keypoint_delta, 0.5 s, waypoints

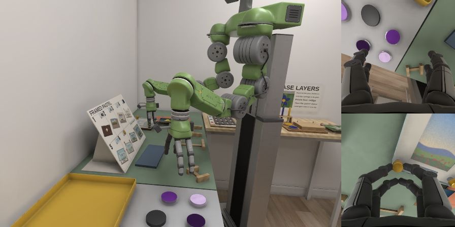R -110 429 1351, 8 100 1, -21 0 98, 19, tips 18 -17 147, 18 17 147, -18 7 143, -18 -7 142. L 38 339 656, 0 100 0, -32 0 95, 126, tips 18 74 147, 18 -74 147, -18 -74 147, -18 74 147. Base. Camera 478, 1 26 97, 100 -4 0

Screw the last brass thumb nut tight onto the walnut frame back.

R500503500501499494499499507t500497500i500503500m500503501r500497501 L500500500 B500500500
